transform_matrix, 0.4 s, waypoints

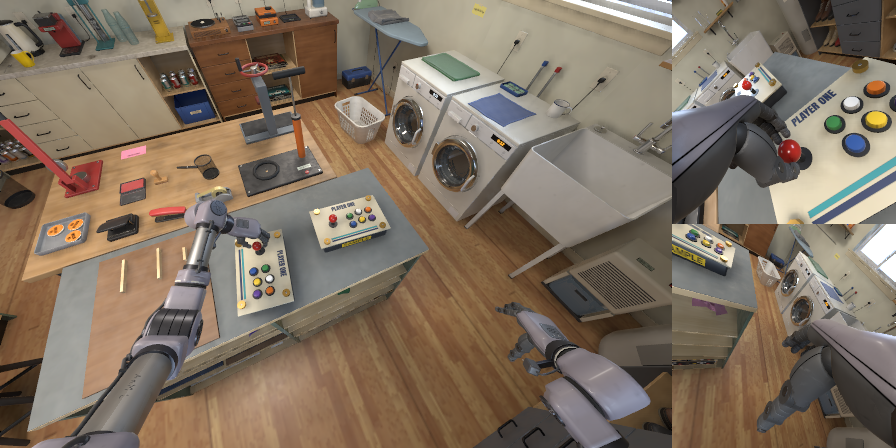R 399 -420 194, 0 0 -100, 100 0 0, 96, tips 15 -12 123, 26 105 124, 5 106 125, -16 106 122, -40 102 103. L 550 382 109, 0 1 -100, -39 92 1, 38, tips 15 -20 124, 23 -74 125, 5 -72 126, -12 -42 58, -28 -39 52. Base. Head 11 57. Camera 228 14 855, 53 11 -84, 20 -98 0
right matrix: 0.000 1.000 -0.001 0.399 1.000 0.000 0.001 -0.420 0.001 -0.001 -1.000 0.194; gripper: 0.096; thumb: 0.015 -0.012 0.123; index: 0.026 0.105 0.124; middle: 0.005 0.106 0.125; ring: -0.016 0.106 0.122; little: -0.040 0.102 0.103
left matrix: -0.920 -0.393 -0.004 0.550 -0.393 0.920 0.008 0.382 0.001 0.009 -1.000 0.109; gripper: 0.038; thumb: 0.015 -0.020 0.124; index: 0.023 -0.074 0.125; middle: 0.005 -0.072 0.126; ring: -0.012 -0.042 0.058; little: -0.028 -0.039 0.052
base: 0.000 0.000 0.000
head: 0.200 0.999

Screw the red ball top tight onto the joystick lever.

right matrix: 0.000 1.000 0.000 0.398 1.000 0.000 0.001 -0.421 0.001 0.000 -1.000 0.193
left matrix: -0.316 -0.949 -0.003 0.549 -0.949 0.316 0.003 0.382 -0.002 0.004 -1.000 0.108; gripper: 0.041; thumb: 0.015 -0.019 0.124; middle: 0.005 -0.074 0.126; ring: -0.012 -0.041 0.065; little: -0.027 -0.038 0.058
head: 0.197 1.000
